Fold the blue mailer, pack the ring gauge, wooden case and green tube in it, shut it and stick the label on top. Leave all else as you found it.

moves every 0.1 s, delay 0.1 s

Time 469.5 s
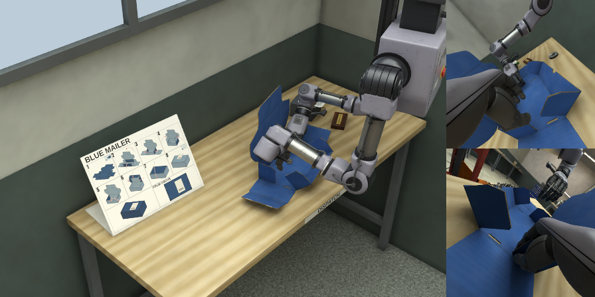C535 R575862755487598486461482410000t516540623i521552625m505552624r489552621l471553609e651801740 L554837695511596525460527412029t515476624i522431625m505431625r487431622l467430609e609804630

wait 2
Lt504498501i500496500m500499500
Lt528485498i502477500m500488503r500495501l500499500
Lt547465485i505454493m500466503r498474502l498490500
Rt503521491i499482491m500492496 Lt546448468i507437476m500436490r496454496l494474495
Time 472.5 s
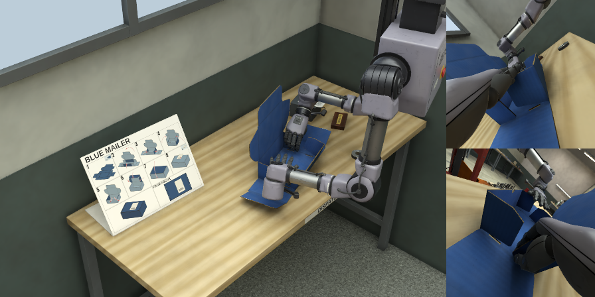C535 R575862755487598487461483410000t515540623i521552625m505552624r489552621l471552609e651801740 L554860695507586550476551417028t554395574i530357597m505347602r480355598l456378586e610803620

L498511504499501498500
L503510501498503496500t504501500l500498498
L504510499497505493500t506502500l500499498
L506509498497507490500t507502500
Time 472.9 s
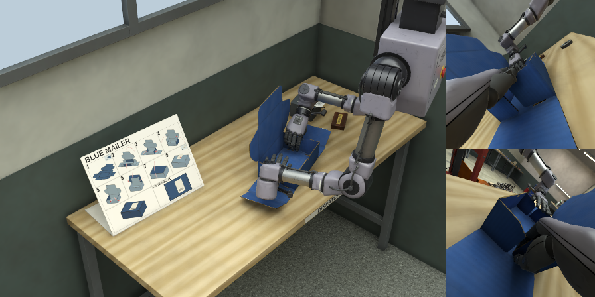C535 R575862755487598486461483410000t515539623i521551624m505551623r489551621l471552609e651801740 L552862698514586548477550417027t549394574i530357597m505347602r480355598l456377585e603803626

L508508497496509488500t507502500
L508508496496508489500t506502501l500501501
L506509498497504493500t504502501l500501502
Lt504502501
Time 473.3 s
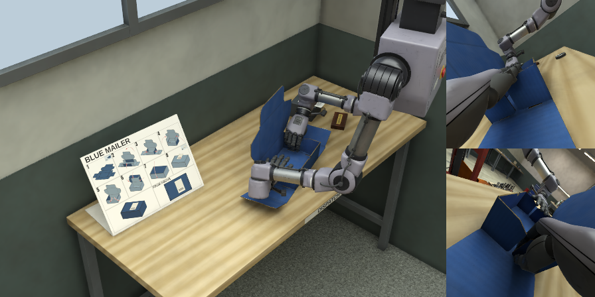C535 R575862755487598487461483410000t515539623i521551624m505551623r489551621l471552609e651801740 L553862697530585544474551418029t555396574i530357597m505347602r480355598l455375582e598802629

Rt503521491r500499500l500499500
Ll501502502
Lt503501500l501503503
R501501501500500499500t502517493i499485492m500494497 Ll501504504
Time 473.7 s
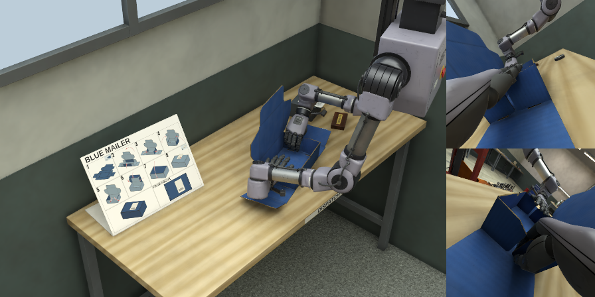C535 R575862755487598487461483410000t515539623i521551624m505551623r489552622l471552609e651801740 L554863697532584543475551418030t557397575i530357597m505347602r480355598l455375582e597802630

R500501501t501507498i500494498m500498499r500499500l500499500 Ll501505505
R500500500t500499500i500501500m500501500r500500499l500500499 Lt502501500l501506506
R500499500r500501500l500501500 Lt503501500
R500498500t500499500m500501500l500502500 Lt502501500
